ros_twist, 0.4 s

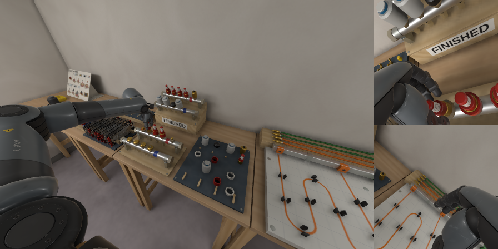R 401 -364 403, -1 0 -100, 100 0 -1, 96, tips 17 -13 122, 29 106 123, 6 107 125, -18 107 121. L 610 477 130, -20 -5 -98, -94 -29 20, 32, tips 17 -22 123, 26 -72 124, 6 -70 124, -13 -41 62. Base. Head 22 36. Camera 132 33 577, 75 30 -58, 37 -93 0

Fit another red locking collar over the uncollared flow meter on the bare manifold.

right_twist: {linear: {x: 0.000, y: 0.000, z: 0.000}, angular: {x: 0.00, y: 0.00, z: 0.00}}
right_gripper: {position: 0.096}
right_thumb: {thumb_x: 0.000, thumb_y: 0.000, thumb_z: 0.000}
right_index: {index_x: 0.000, index_y: 0.000, index_z: 0.000}
right_middle: {middle_x: 0.000, middle_y: 0.000, middle_z: 0.000}
right_ring: {ring_x: 0.000, ring_y: 0.000, ring_z: 0.000}
left_twist: {linear: {x: 0.002, y: -0.045, z: 0.089}, angular: {x: 0.02, y: -0.04, z: -0.06}}
left_gripper: {position: 0.044}
left_thumb: {thumb_x: -0.001, thumb_y: 0.014, thumb_z: 0.000}
left_index: {index_x: -0.001, index_y: -0.012, index_z: 0.001}
left_middle: {middle_x: 0.000, middle_y: -0.013, middle_z: 0.000}
left_ring: {ring_x: 0.000, ring_y: 0.000, ring_z: 0.004}
cmd_vel: {linear: {x: 0.000, y: 0.000}, angular: {z: 0.000}}
head: {pan: 0.00, tilt: 0.00}
